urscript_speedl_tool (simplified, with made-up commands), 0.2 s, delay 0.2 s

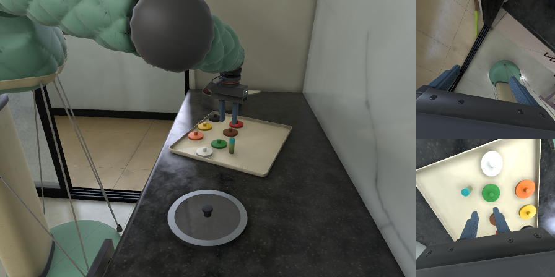R 69 415 908, 1 100 0, -87 0 48, 33. L -308 273 1487, 0 100 0, 24 0 -97, 110. Base. Camera 515, 0 47 88, 100 0 0

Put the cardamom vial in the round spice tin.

right: speedl(in_tool([0.072, -0.053, 0.047, 0.00, 0.00, 0.00]), a=5)
right: rq_move(178)
left: speedl(in_tool([0.000, 0.000, 0.000, 0.00, 0.00, 0.00]), a=5)
left: rq_move(0)
set_base([0.000, 0.000, 0.00])
